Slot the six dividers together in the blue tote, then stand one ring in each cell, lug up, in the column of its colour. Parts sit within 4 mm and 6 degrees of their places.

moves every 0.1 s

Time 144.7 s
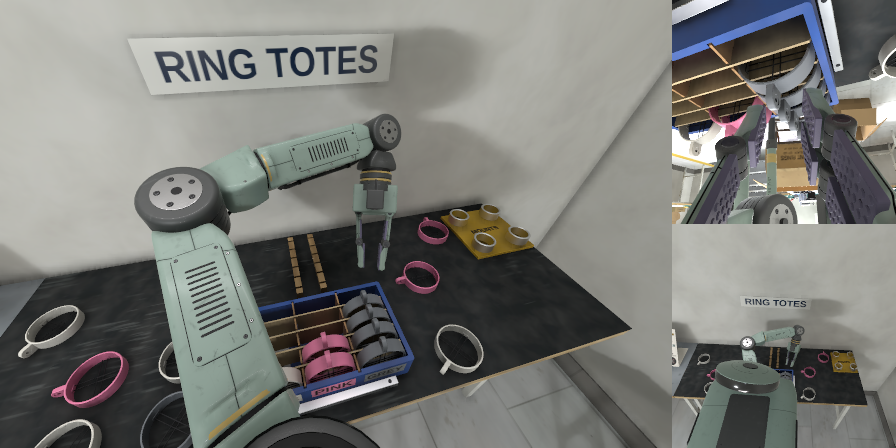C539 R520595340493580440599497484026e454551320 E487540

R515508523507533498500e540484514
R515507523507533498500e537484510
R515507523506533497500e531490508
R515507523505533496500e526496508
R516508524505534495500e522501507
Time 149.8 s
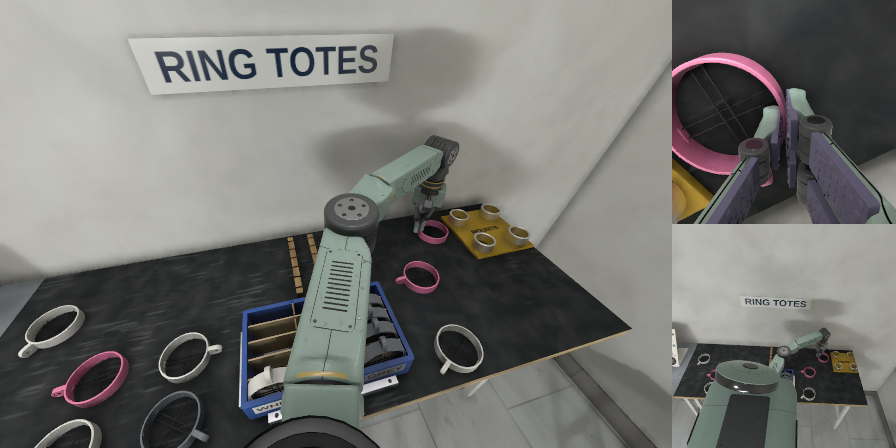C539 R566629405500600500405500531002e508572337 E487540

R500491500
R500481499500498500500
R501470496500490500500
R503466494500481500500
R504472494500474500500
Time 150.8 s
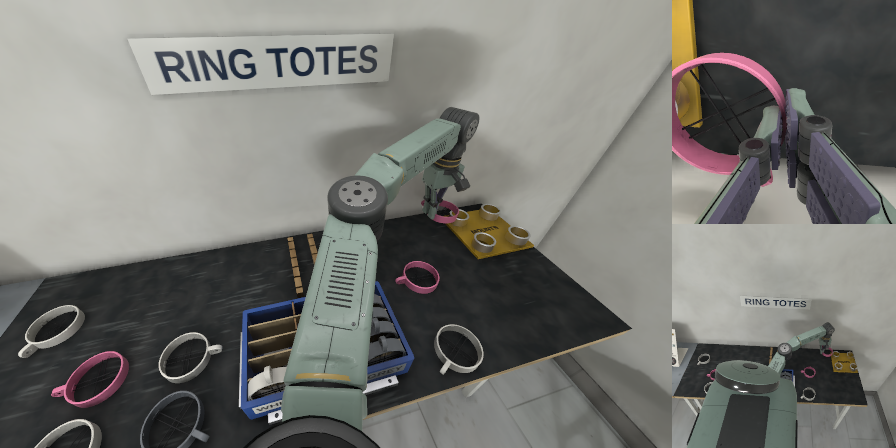C539 R571610401500600500409500459002e510563335 E487540

R508497495500467500500
R508497495500467500500
R507498496500468500500
R507500496500467500500
R508501496500467500500
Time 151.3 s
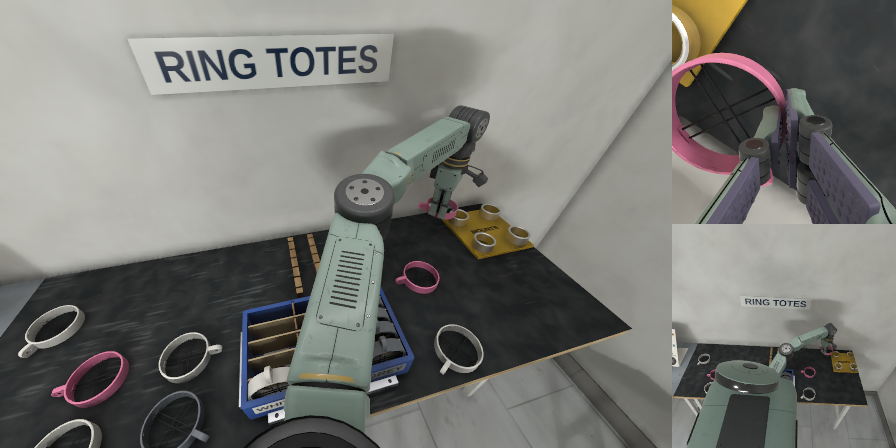C539 R575609399500600500449500414002e513562335 E487540

R508501496500468499500
R508501496500467499500
R508502496500467500500
R508503496500468500500
R508505497500467500500
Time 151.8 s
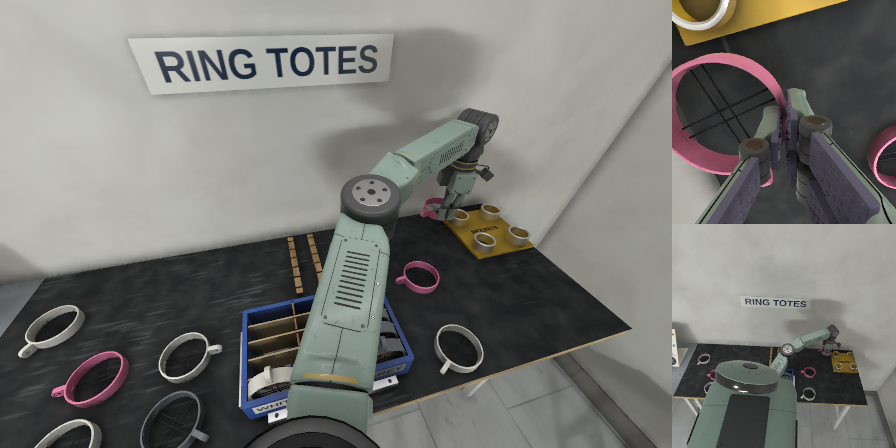C539 R579610397500600500501500400002e515562334 E487540

R508506497500467500500
R509508497500467500500
R509511497500468500500
R508516497500470500500
R507523498500474500500
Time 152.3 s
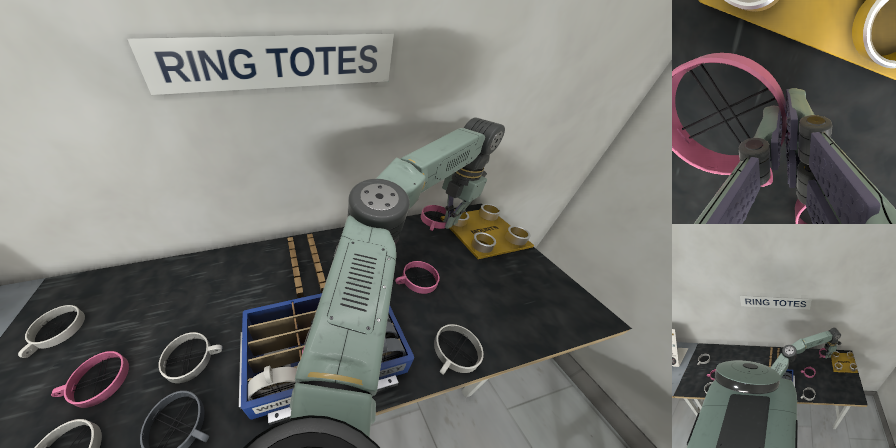C539 R584616395500600500562500422002e518564334 E487540

R506529499500479500500
R503525500500489500500
R501518500501496499500
R500511500
R500508500500500500500
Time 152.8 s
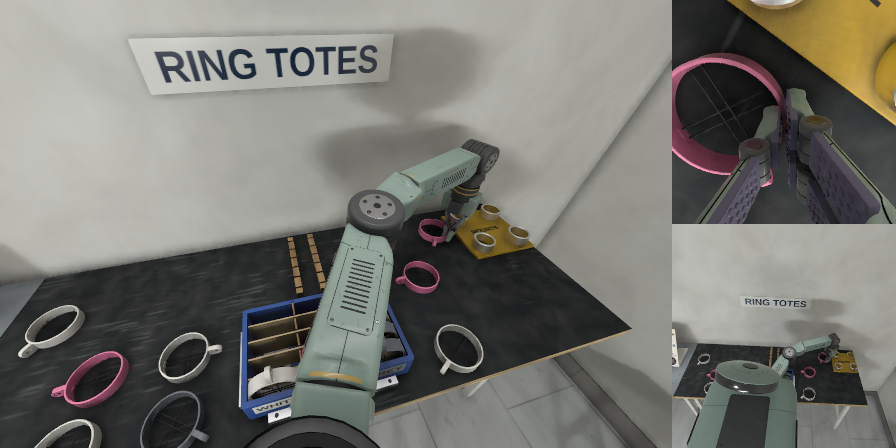C539 R585627395501600500577500436002e517570335 E487540

R499504500
R500502500
hold
hold
hold
R500500500500500500520
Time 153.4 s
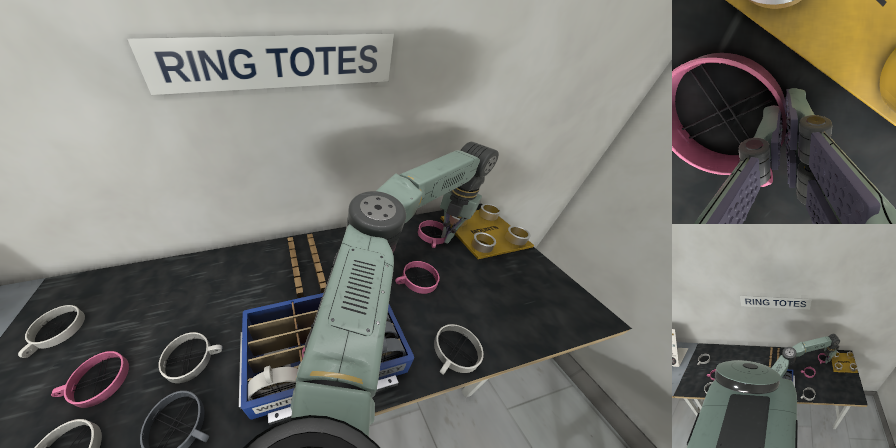C539 R585629395500600500577500436002e518570335 E487540

hold
hold
hold
hold
hold
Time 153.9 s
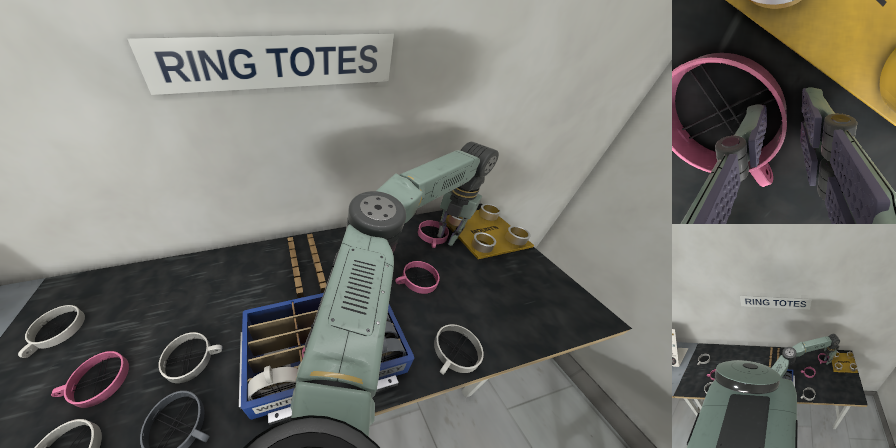C539 R585629395500600500577500436026e518570335 E487540

R500496500
R500488500
R498476499502498498500
R494466496507494495500
R489468493512490491500
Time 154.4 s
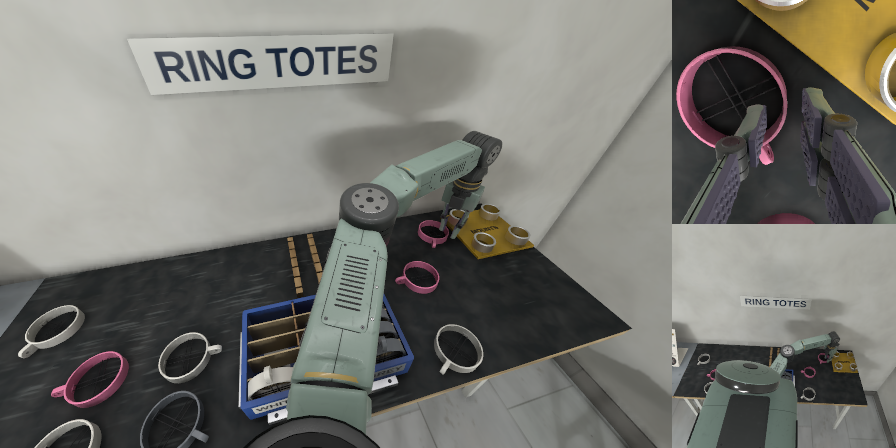C539 R584620394503600505579500439026e511565335 E487540

R487478491516487489500e436487502
R485489490518486488500
R484499489520485488500
R484506488521484489500
R487512488519486491500
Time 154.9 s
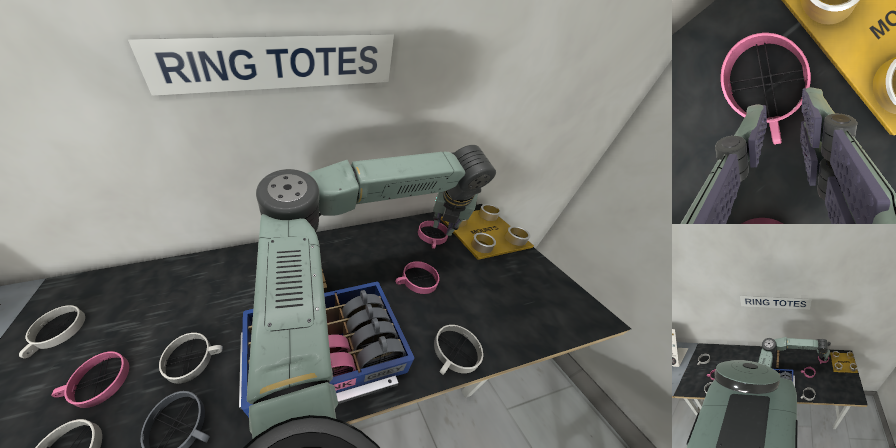C539 R576615389516589543593501463026e481559333 E487540

R489514490514490494500
R492511494510493497500
R495507496506495498500
hold
hold
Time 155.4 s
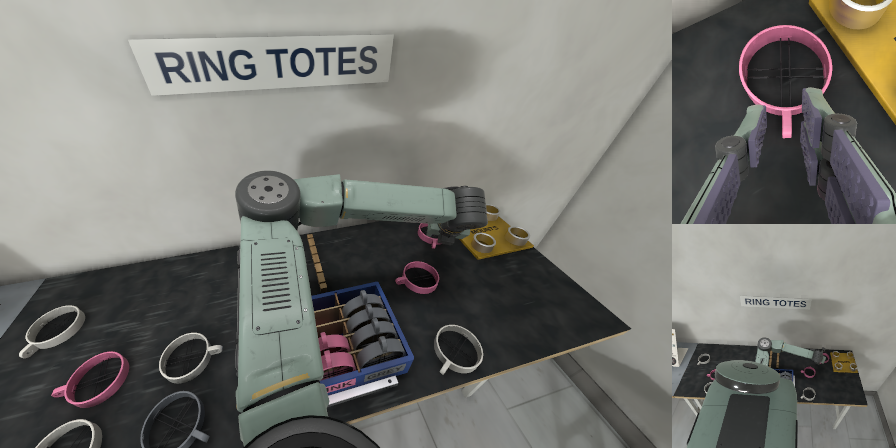C539 R572619386516579559597500475026e475559332 E487540

R501500500500500500500
hold
R500500500
R500502500
R500506500
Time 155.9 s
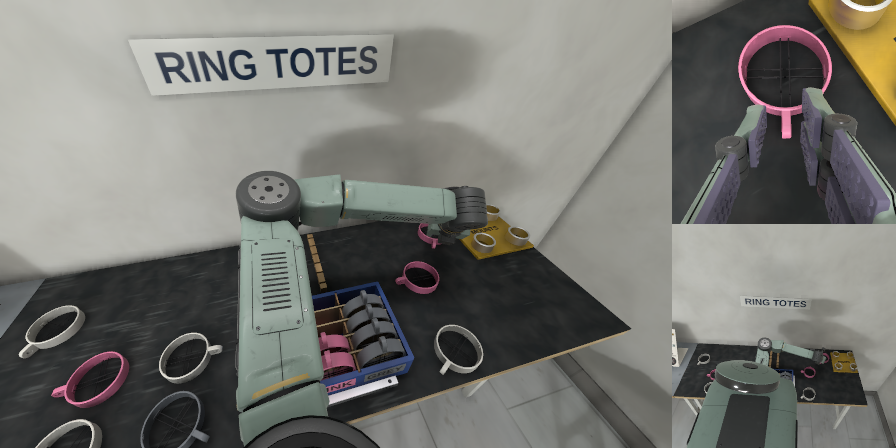C539 R573620386516579559597500475026e475560332 E487540

R501512500500499500500
R501516500
R501517499500499500500
R501513499
R501509499
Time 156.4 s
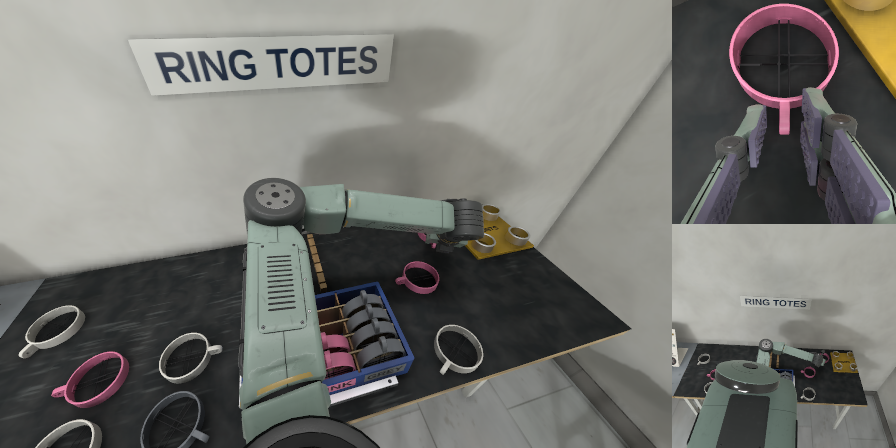C539 R573627385515579560597500476026e476563333 E487540

R501505500
hold
hold
R500500500500500500474
hold
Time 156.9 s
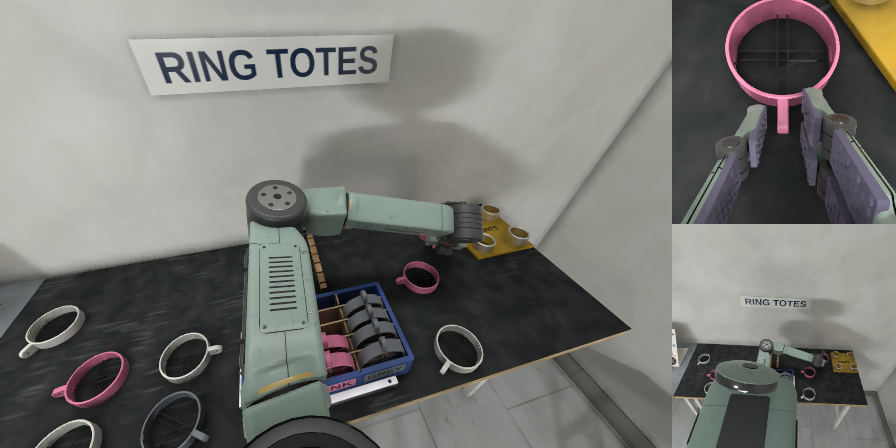C539 R573628385515579560597500476026e477564334 E487540

hold
hold
hold
hold
hold
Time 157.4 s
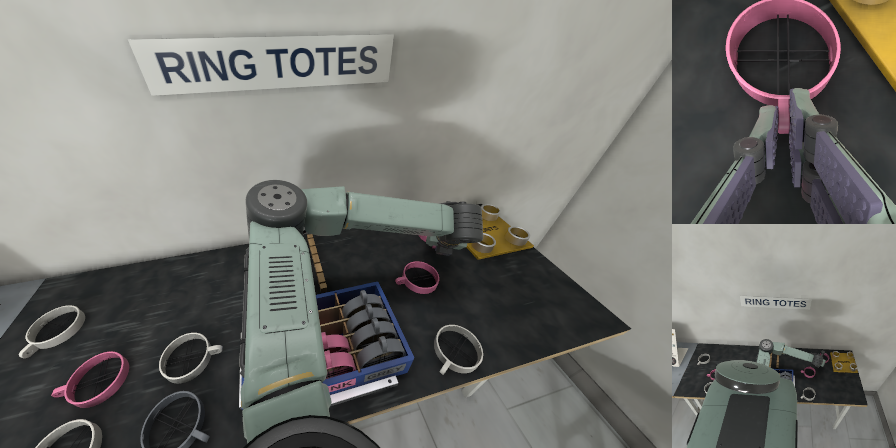C539 R573628385515579560597500476008e477564334 E487540

hold
R500499500
R500492500
R499482500
R492471494496499501500
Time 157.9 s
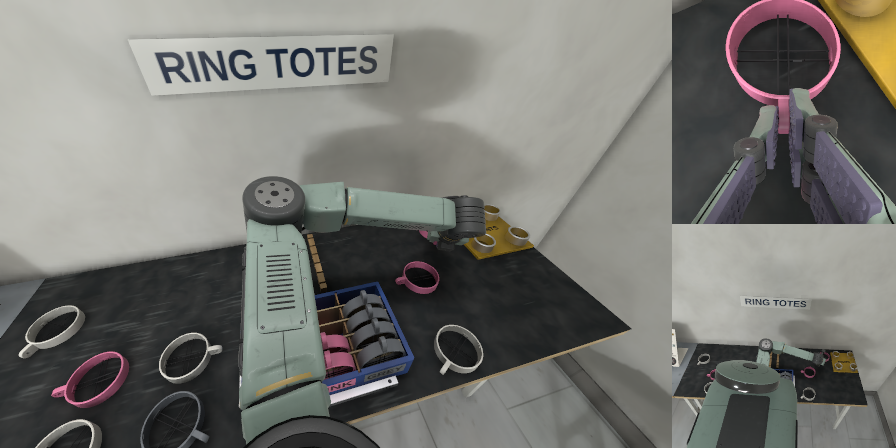C539 R573625385515579560597500476007e476562333 E487540

R483461486491497502500
R473456479486496503500
R466456473482495503500
R462458469479494503500
R461460467477494504500
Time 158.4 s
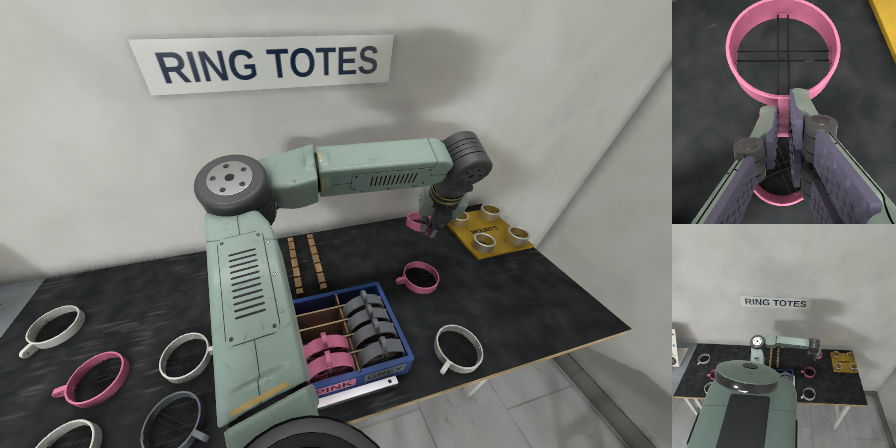C539 R557600371507594534599498485007e467550327 E487540

R459462466476494503500
R457465464476493502500
R455467463474493502500
R455469462474493502500
R454472461473493501500
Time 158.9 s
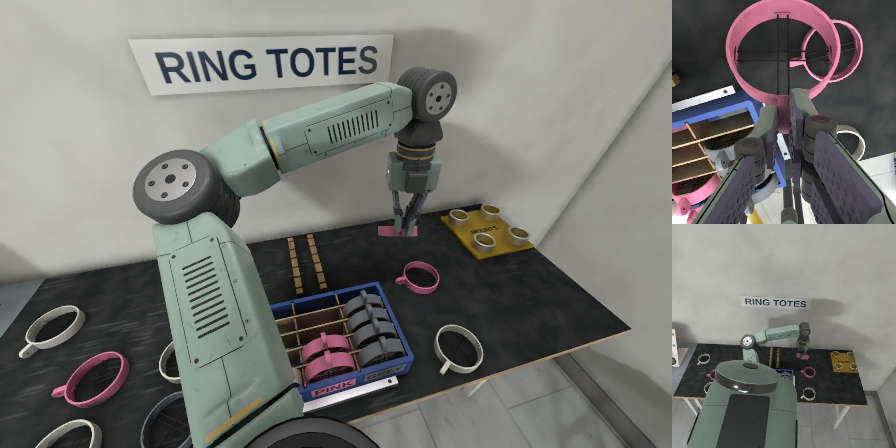C539 R534582351504600491600496499007e455545319 E487540

R452474460472492500500
R452478461472492499500e471511484
R451482460472492498500e467505476
R450487459472492497500e465498468
R450491458471492497500e466489459
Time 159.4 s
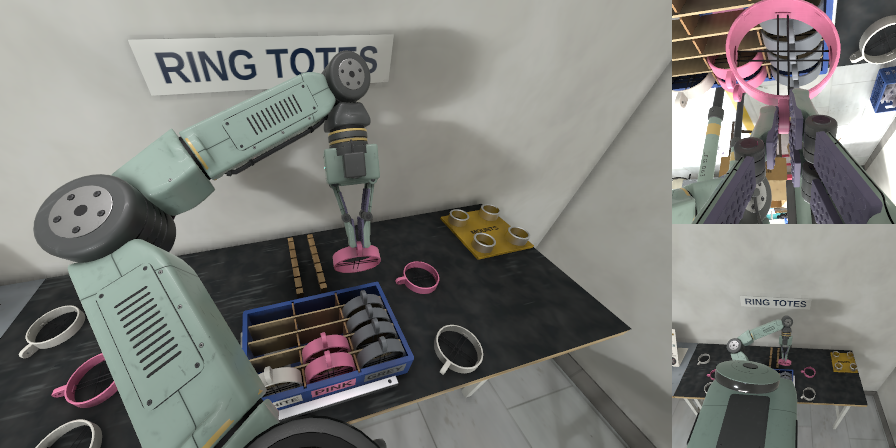C539 R508573330513583446599494516007e438547306 E487540

R455498462473492496500e472483456
R460505467477493496500e479481458
R472510477484495497500e486489471
R484512487490497499500e491500486
R493510495e496504497
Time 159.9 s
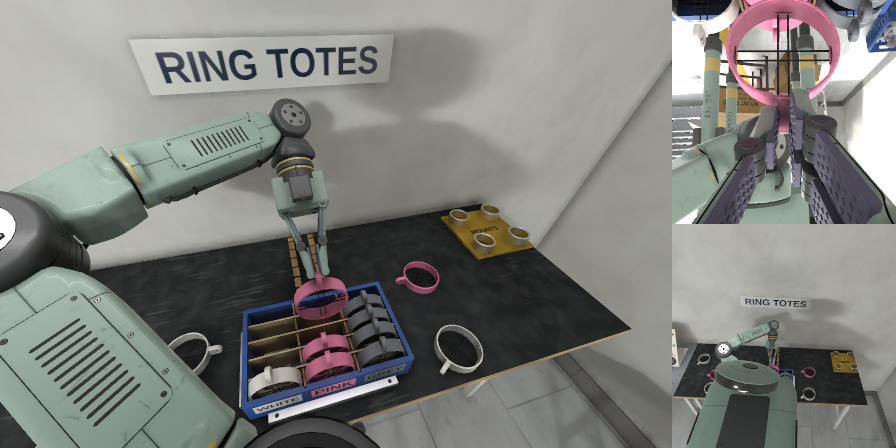C539 R493576317524562425596496527007e428541288 E487540

Re499501499
hold
hold
R500511500500500499500
R501524500
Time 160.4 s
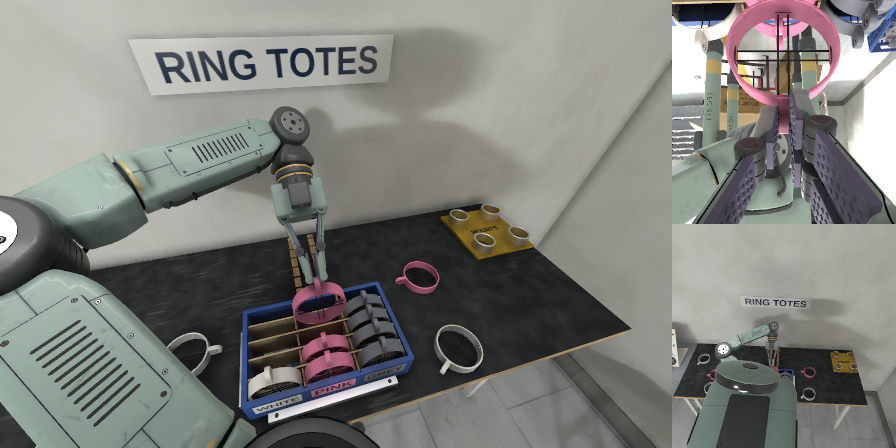C539 R493580316524561425596495527007e427542288 E487540

R501535500
R500539500500499499500
R500537499
R500533500
R500529500
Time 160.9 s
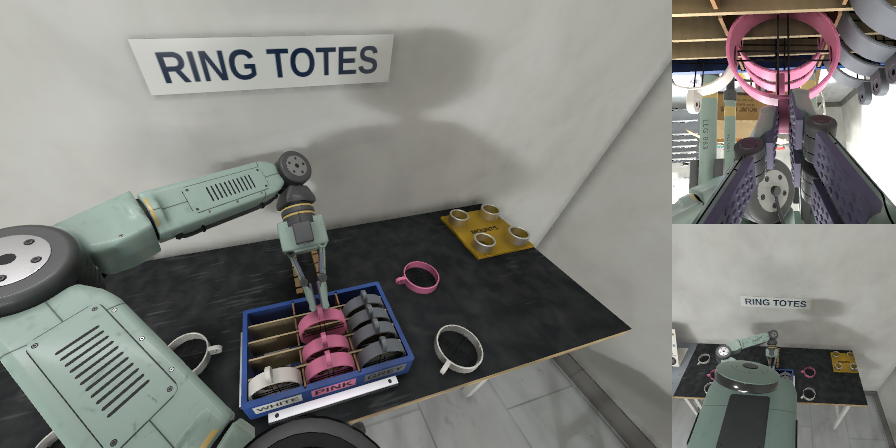C539 R493599316525561425596494528007e424553290 E487540

R500525500
R500518500
R500512500
R500506500
hold
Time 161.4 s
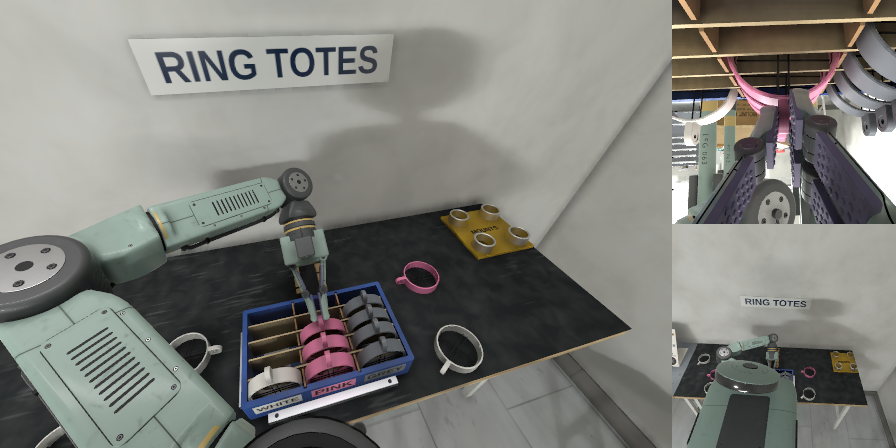C539 R493606316525561425596494528007e423557291 E487540

hold
R500500500500500500518
hold
hold
hold
hold
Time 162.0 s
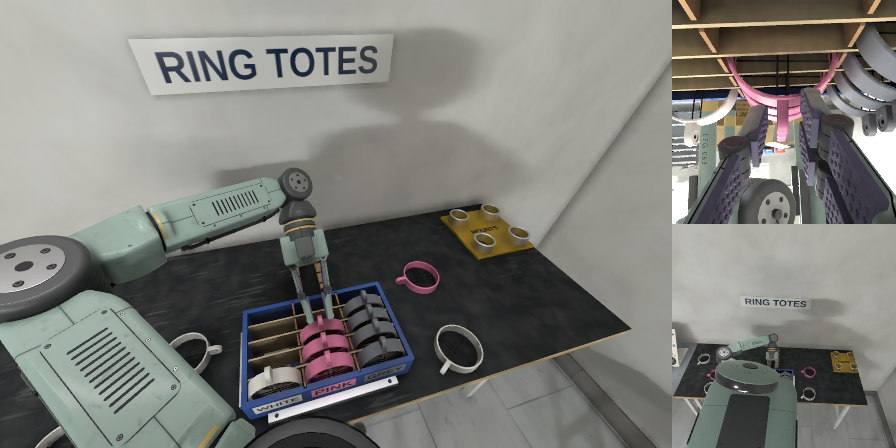C539 R493606316525561425596494528026e423557291 E487540

hold
R500495500
R500487500
R495477500502501501500
R487468501506503501500
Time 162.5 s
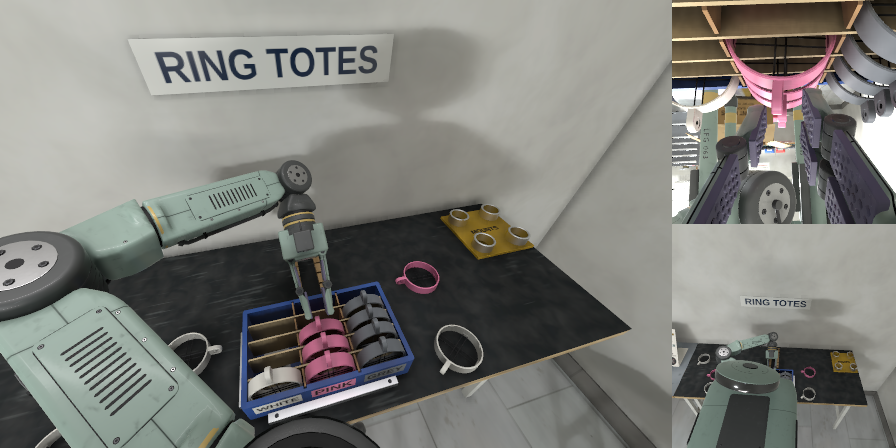C539 R492601316524562426596495527026e423554290 E487540

R474469502513505502500
R460478503521507504500
R452487504524508505500
R454492504523507504500
R464496504518506503500
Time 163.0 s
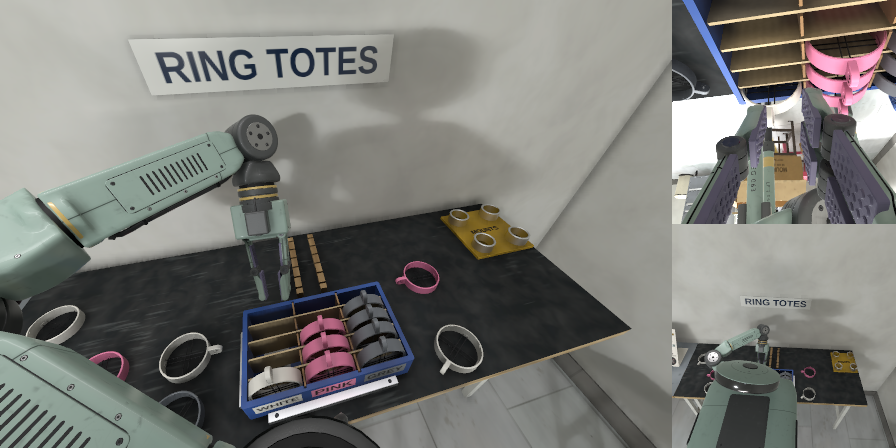C539 R472590318512586450599494514026e418546271 E487540

R476498503512505502500
R487499502507503501500
R495500500
hold
R500500500
hold
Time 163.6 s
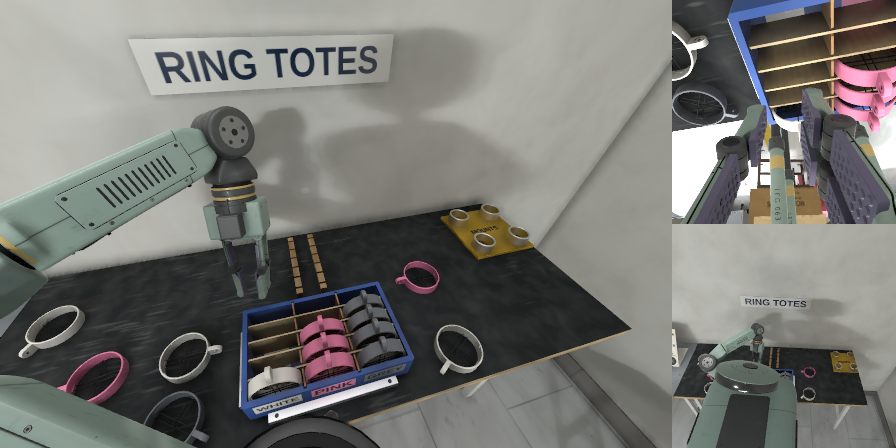C539 R465589318508592461599494508026e416547265 E487540

B500501500
B500505500
B500510500
B499516500
B499521500
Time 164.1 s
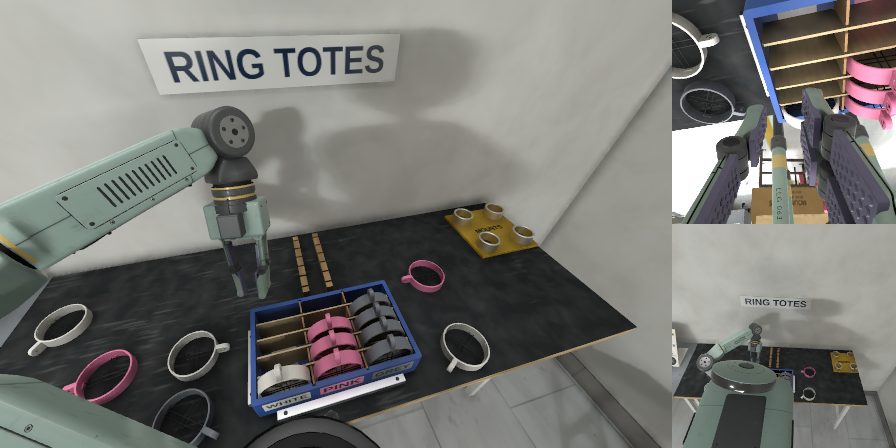C539 R465589318508592461600494508026e417547265 E487540

B499525500
B499529500
B499532500
B499536500
B499539500
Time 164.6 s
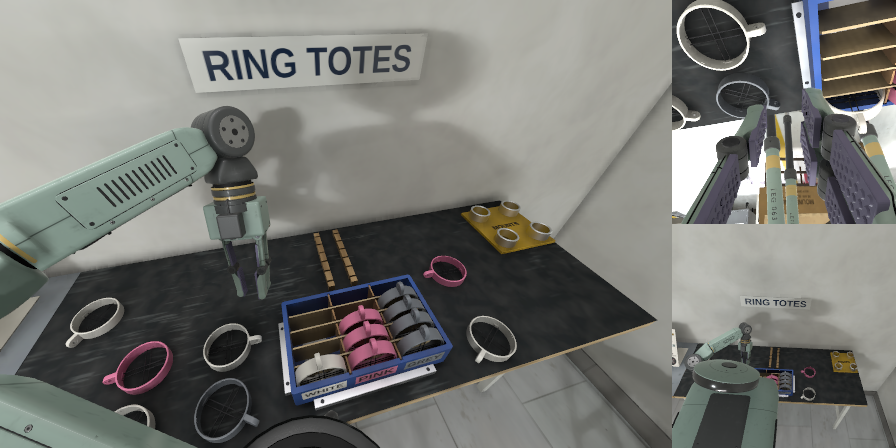C539 R465589318508592461599494508026e418547265 E487540

B499541500
B499542499
B498542499
B498542500
B499541500
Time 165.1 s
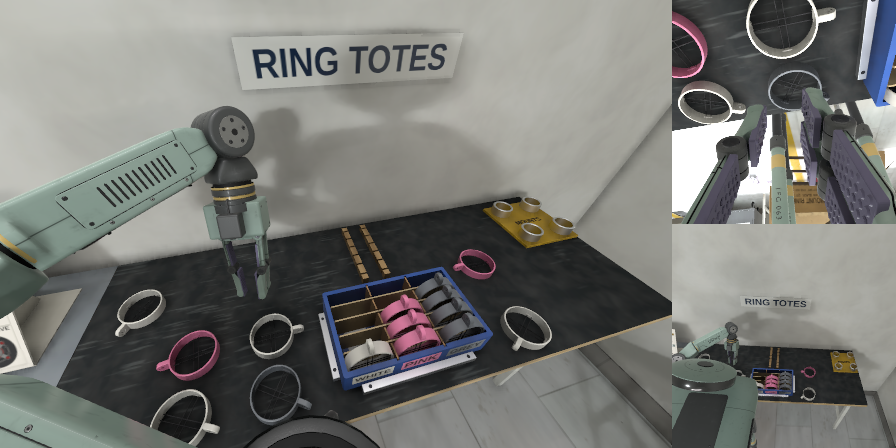C539 R465589318509592461599494508026e418547266 E487540

B499540500
B499539500
B498537500
B499534500
B499530500
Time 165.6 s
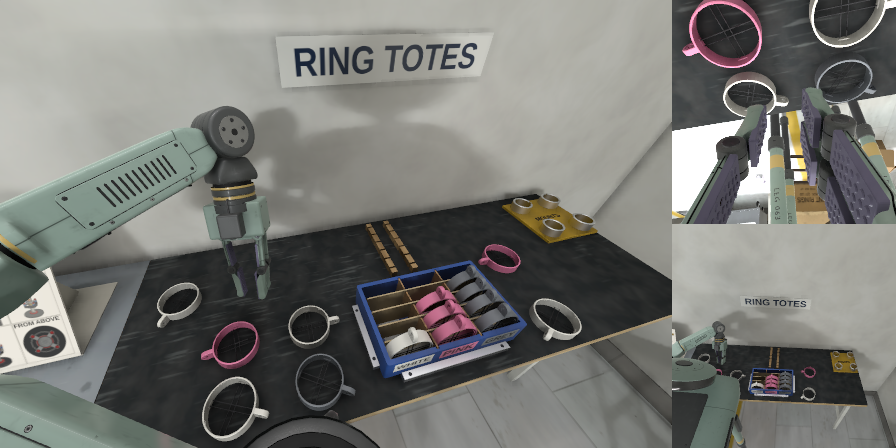C539 R465589318509592461599494508026e416547265 E487540

B499525500
B499521500
B500516500
B500511500
hold
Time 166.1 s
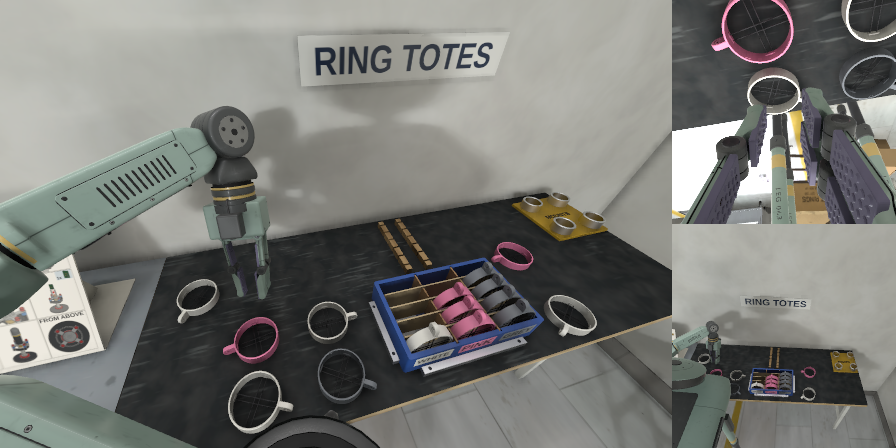C539 R465589318509592461599494508026e416547265 E487540

hold
hold
hold
hold
R492502501504501500500e500494488
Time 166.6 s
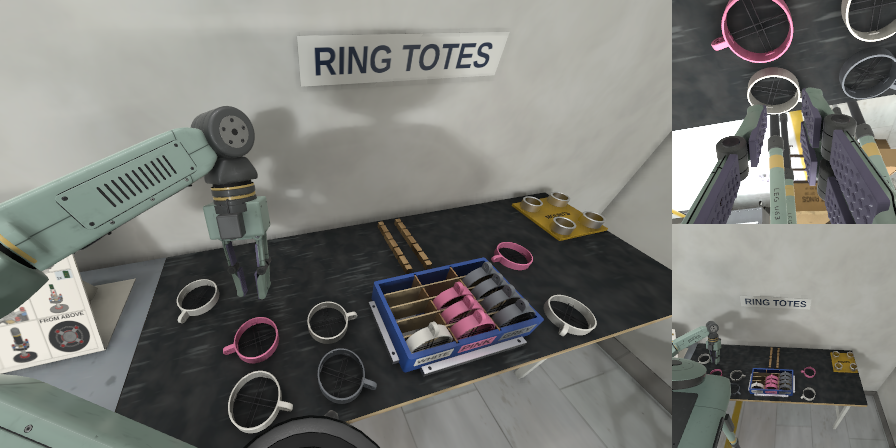C539 R465589318508592461599494508026e416547265 E487540

R482504502509503501500e499491475
R469508502516505501500e493503462
R460512503521506501500e489517452
R451517504525507501500e491520439
R449521505526508501500e494529435
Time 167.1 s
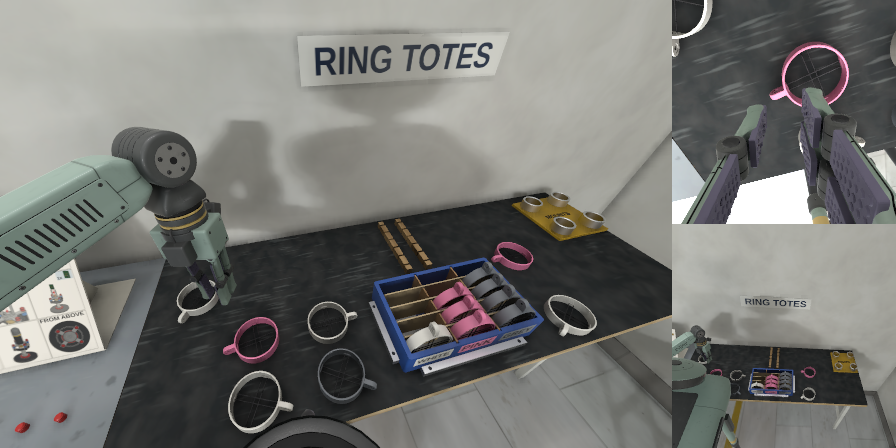C539 R445596320504600495600496496026e413551243 E487540

R452526504526507500500
R453531504525506499500
R457532504523506499500
R460533504521506499500
R466531504518505499500
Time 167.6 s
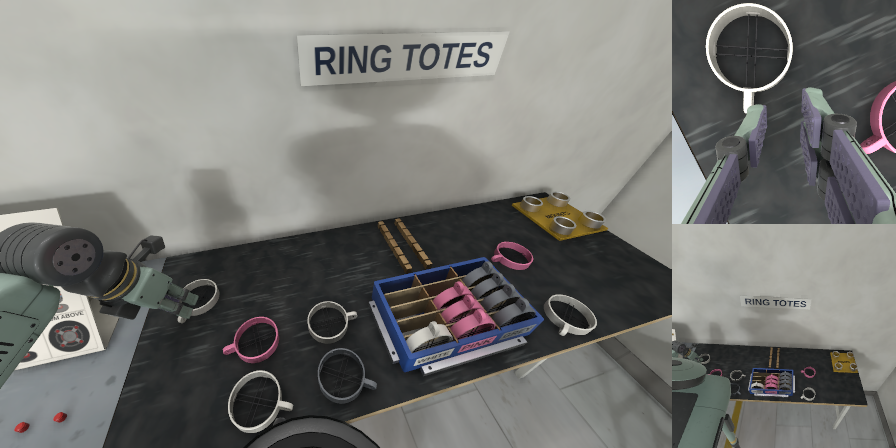C539 R421612322507593536599499483026e414580215 E487540

R472527503515504498500
R481519502511502499500
R488512501507501499500
R494506501
hold
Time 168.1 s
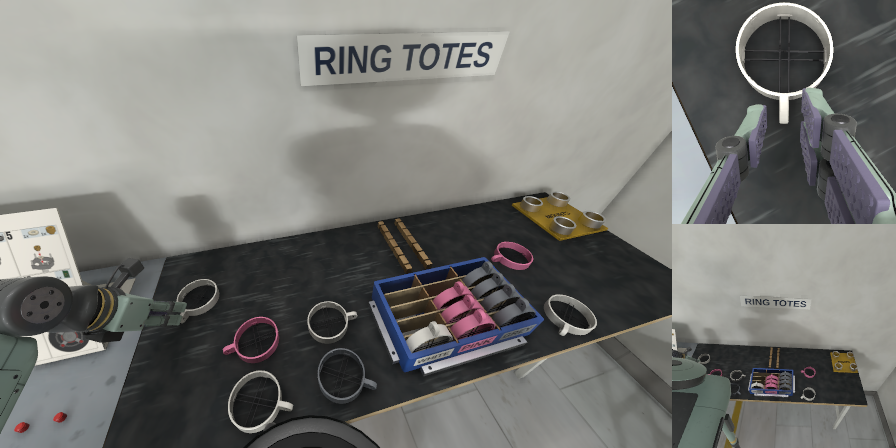C539 R413619322511587549598500480026e419595207 E487540

hold
R501500500
hold
hold
R500505500
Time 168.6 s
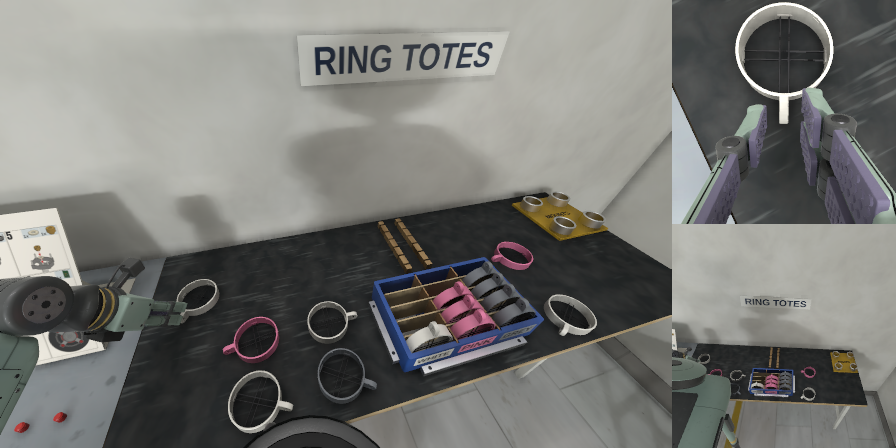C539 R413620322510587549598500480026e419595207 E487540

R500511500
R500515500500501500500
R500517499
R500515499
R500510500
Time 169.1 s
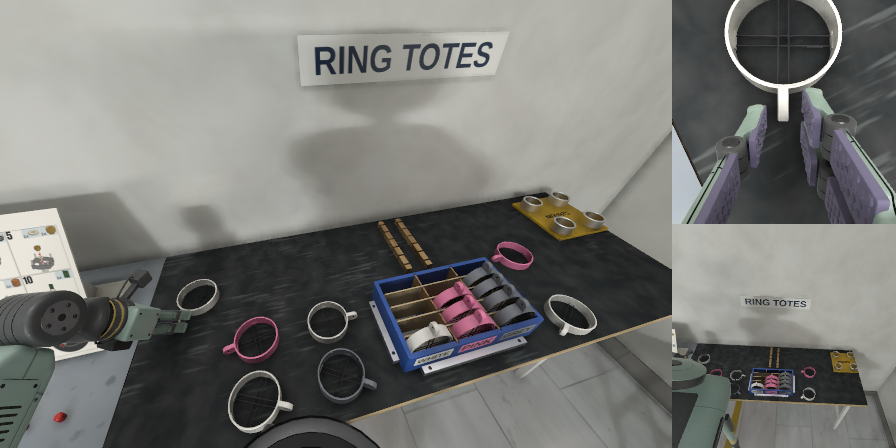C539 R413627322511587549598500479026e420599206 E487540

R500505500
hold
hold
hold
R500500500500500500474
hold
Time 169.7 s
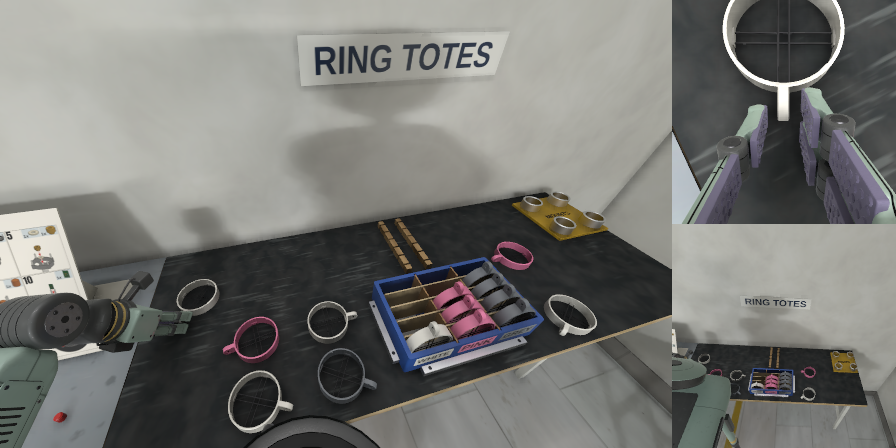C539 R413628322511587549598500479022e420600206 E487540

hold
hold
hold
hold
hold
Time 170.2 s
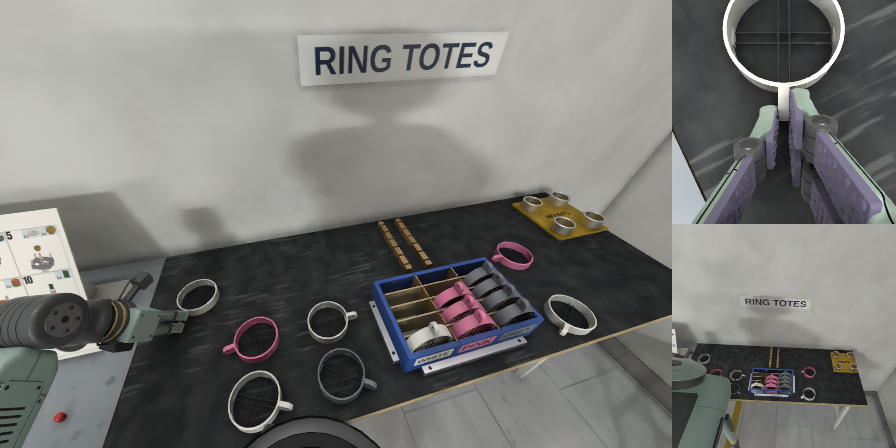C539 R413628322511587549598500479007e420600206 E487540

hold
R500495500
R500486500
R505473500499500500500
R513462500496499501500
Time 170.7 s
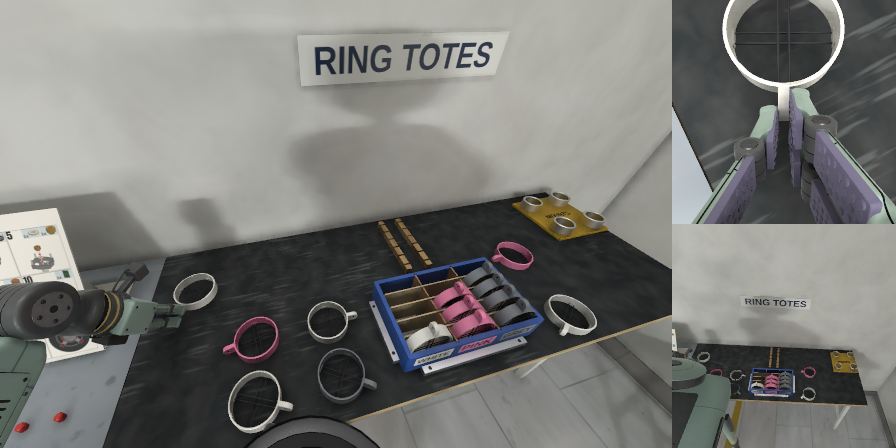C539 R415620322510587548598500479007e419596207 E487540

R525457500491498502500
R539460499486497502500
R549467499483496502500
R554473499481496502500
R556476499480496501500
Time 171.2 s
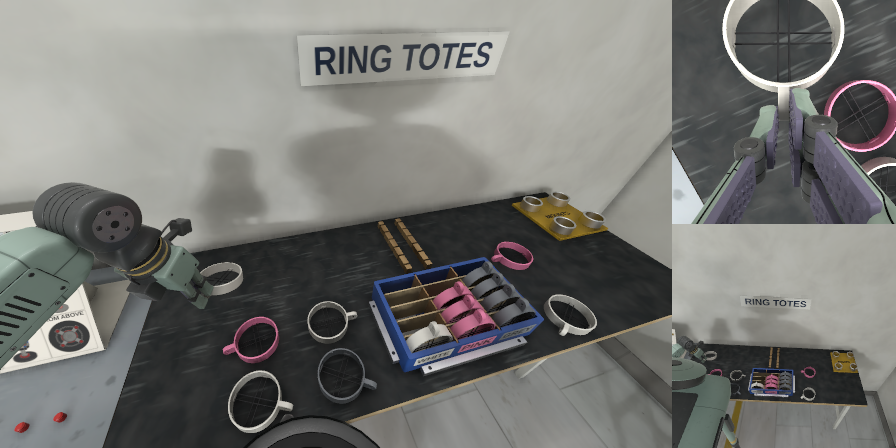C539 R438601322504598521599499486007e412568222 E487540

R558478499480495500500
R558479499480495500500
R559480499479495500500
R559481499479494500500
R561482499478494499500e520472567
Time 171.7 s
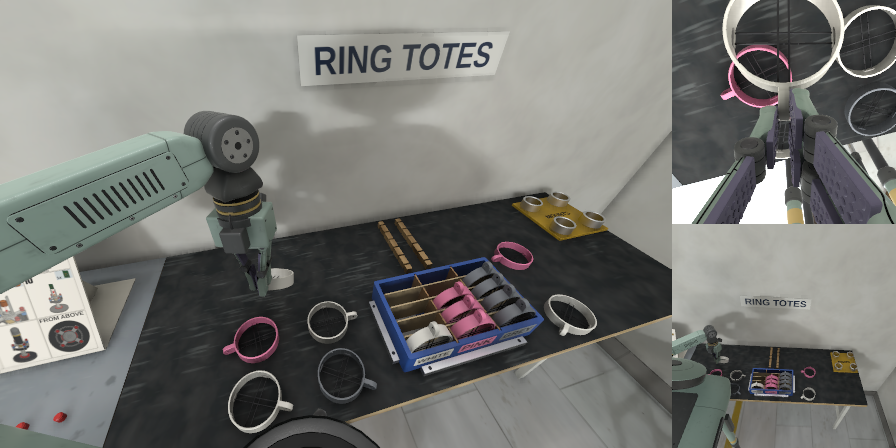C539 R470590322503599484600497497007e417541254 E487540

R560483499479494498500e520488568
R559484500479494498500e521498567
R559486499479494498500e524504565
R560487499479494498500e529502558
R559488499480494498500e530510555
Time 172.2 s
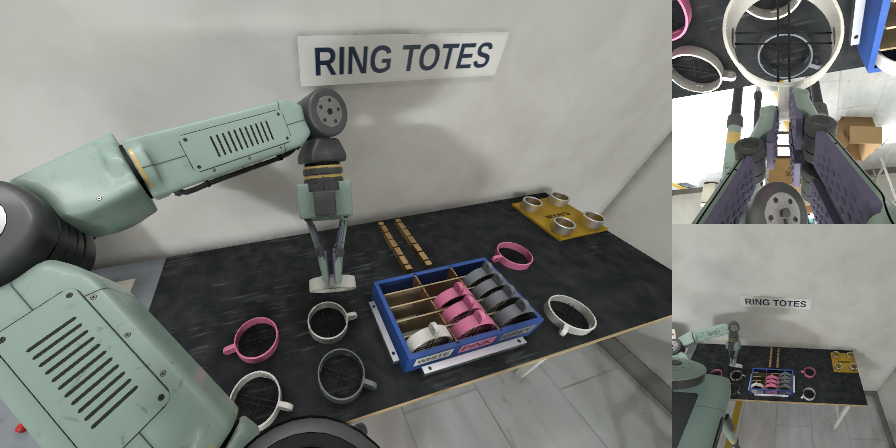C539 R502582321509585447599495510007e429538289 E487540

R558488499480494497500e529516551
R558490499480494496500e531514545
R558491499480493496500
R554492499482493497500
R548492500484494497500
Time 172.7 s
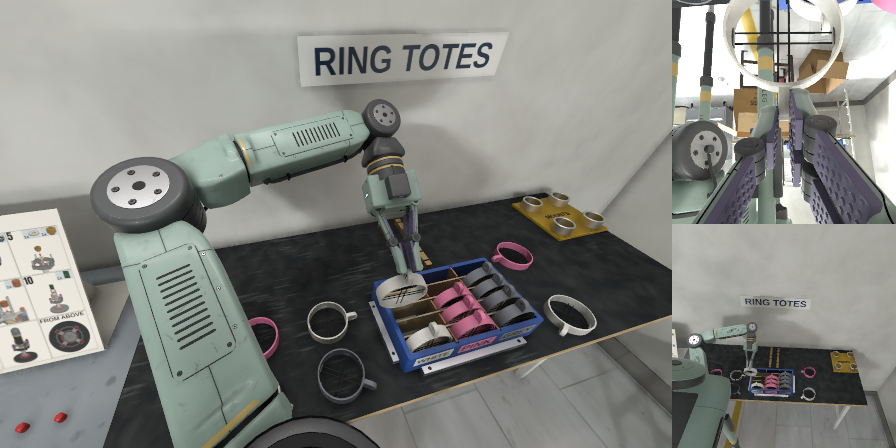C539 R533577321520560423597496522007e447545313 E487540

R538494501487495496500
R526497500491496497500
R514499500495498498500
R506499500498499499500
hold
